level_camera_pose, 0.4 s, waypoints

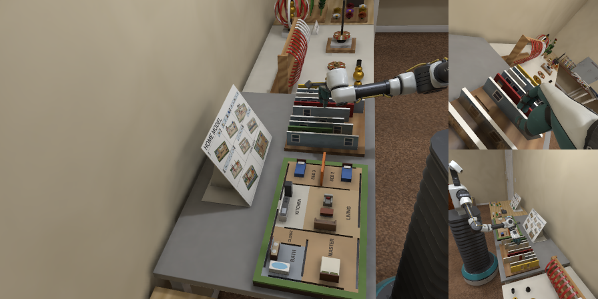R 313 942 1429, 0 99 12, -2 -12 99, 14, tips 15 32 124, 23 62 126, 7 62 125, -10 40 66, -21 39 60. Base. Camera 1078, -7 62 78, 99 12 0
R578735607500599512498488599014t500500500i500500500m500500500r500500500l500500500 B500500500

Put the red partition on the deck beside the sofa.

R581739624503599511524488596014l499500500
